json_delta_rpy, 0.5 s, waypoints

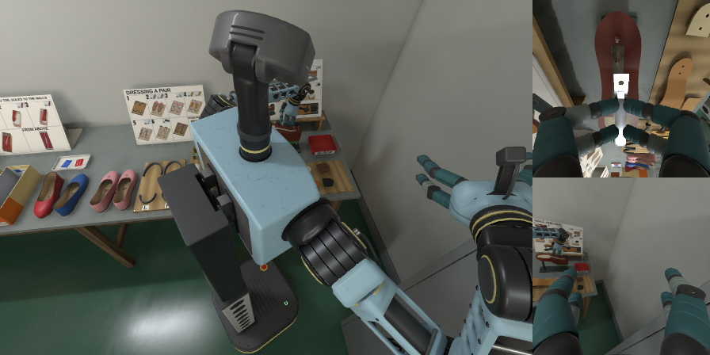R 297 -276 677, 80 53 -29, 60 -72 34, 112, tips 19 -66 131, 19 66 131, -19 66 131, -19 -66 131. L 481 467 178, -28 12 -95, -42 -91 1, 3, tips 19 10 109, 19 -10 109, -19 -10 109, -19 10 109. Base. Camera -118 -312 975, 33 53 -78, 84 -54 0

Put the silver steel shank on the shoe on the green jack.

{"right": {"position": {"x": 0.4, "y": -1.1, "z": -0.1}}, "left": {"position": {"x": -1.1, "y": -1.7, "z": -2.0}, "rotation": {"roll": 0.3, "pitch": -0.3, "yaw": -0.2}, "grip": 0.00, "thumb": {"thumb_x": 0.0, "thumb_y": -1.9, "thumb_z": -1.0}, "index": {"index_x": 0.0, "index_y": 3.6, "index_z": -2.0}, "middle": {"middle_x": 0.0, "middle_y": 3.0, "middle_z": -1.9}, "ring": {"ring_x": 0.0, "ring_y": -2.7, "ring_z": -1.7}}, "base": {"forward": 0.7, "left": -0.2, "turn_left": 0.0}}
